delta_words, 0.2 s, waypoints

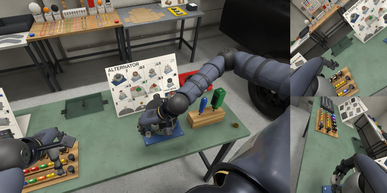R -13 626 391, -1 100 0, -97 0 23, 16, tips 14 32 124, 24 63 126, 6 61 125, -10 43 56, -22 42 51. L -283 483 237, 0 100 0, 28 0 -96, 96, tips 15 12 123, 24 -106 124, 6 -106 125, -10 -40 66, -22 -39 59. Base. Camera 804, -3 71 70, 100 4 0

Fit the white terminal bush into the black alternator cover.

R right 16 up 35 away 37 tipaway 0 close 15t503524491i498485495m500490496r500500500l501499501 L right 1 tipaway 0t500499500i500500500m500499500r500500499l501501499 B500500500
